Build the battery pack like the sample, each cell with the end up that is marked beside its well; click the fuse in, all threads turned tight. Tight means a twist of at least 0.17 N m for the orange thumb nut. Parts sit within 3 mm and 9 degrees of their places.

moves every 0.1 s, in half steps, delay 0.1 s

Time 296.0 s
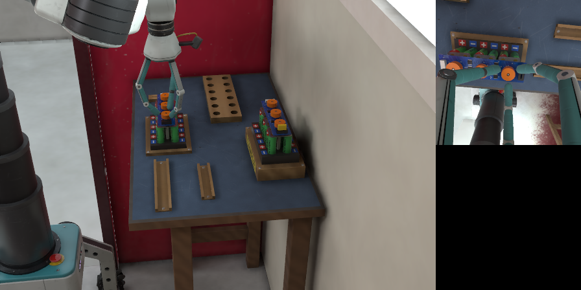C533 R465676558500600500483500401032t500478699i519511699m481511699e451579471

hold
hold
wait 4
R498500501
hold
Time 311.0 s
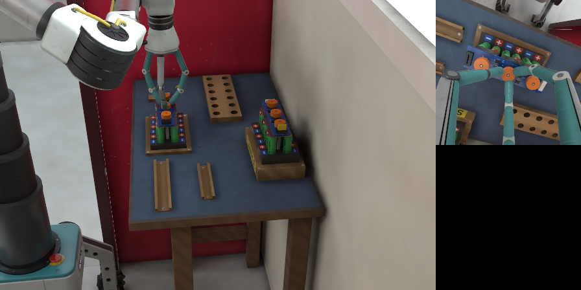C533 R464678570500600500505500600017t500485698i513508699m488508699e446604481

Rt500517494i478486490m523485489
R498500501500502500500t500511497i485490494m516488493
R498502501500508500500t500505499i491494497m509494496
R498504499500518500500t500506498i490494496m510493496
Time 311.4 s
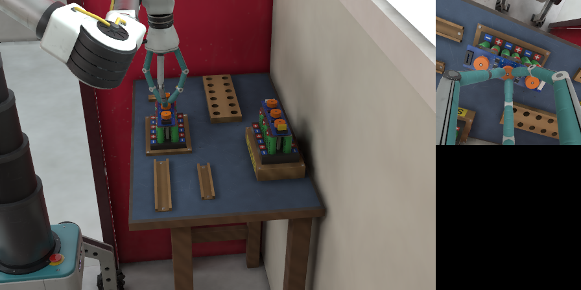C533 R464677570500600500507500600012t500488697i511506698m490507698e446604481

R498504499500528500500t500508498i488493496m512492496
R496504499500536500500t500509497i486492495m513491495
R496504501500540500500t500510497i484492494m513490494
R494504500498536499500t500511496i482492493m514489493
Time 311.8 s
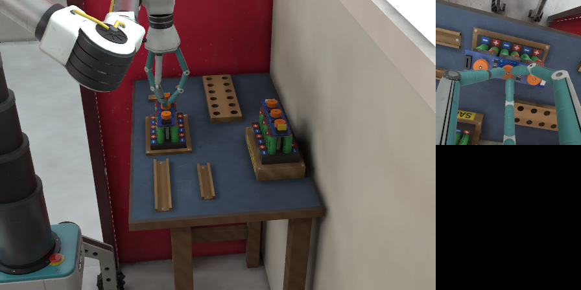C533 R464677570500600500525500597012t500487698i513504698m493508698e445606481

R494504500498528499500t500512496i481492493m514488493
R493504502499520502500t500514495i479491492m516487492
R493504502499516502500t500515495i478490491m517486491
R493504502499516502500t500516494i476490490m518485490
